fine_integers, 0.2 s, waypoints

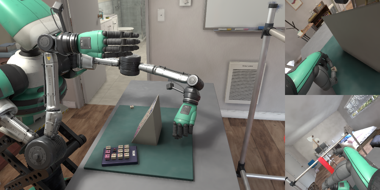R 498 8 440, 55 83 -13, 84 -53 15, 96, tips 15 -12 123, 21 106 124, 4 106 125, -13 107 122, -28 104 102. L 649 130 35, 0 0 -100, 10 99 0, 5, tips 18 -32 107, 19 -59 108, 6 -44 68, -10 -40 61, -21 -39 55. Camera 837 -592 575, -39 81 -43, 91 42 -4
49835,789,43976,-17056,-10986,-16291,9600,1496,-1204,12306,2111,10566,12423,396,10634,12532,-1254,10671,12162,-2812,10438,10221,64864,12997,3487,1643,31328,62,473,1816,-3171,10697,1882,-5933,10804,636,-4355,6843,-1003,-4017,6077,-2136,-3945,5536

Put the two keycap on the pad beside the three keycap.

49863,816,43995,-17188,-10937,-16217,9600,1492,-1201,12307,2113,10562,12425,393,10631,12533,-1256,10666,12164,-2813,10435,10223,64382,11105,5544,1555,31362,144,0,1831,-3409,10513,1913,-5453,10596,636,-4355,6632,-1005,-4073,5851,-2023,-4040,5410
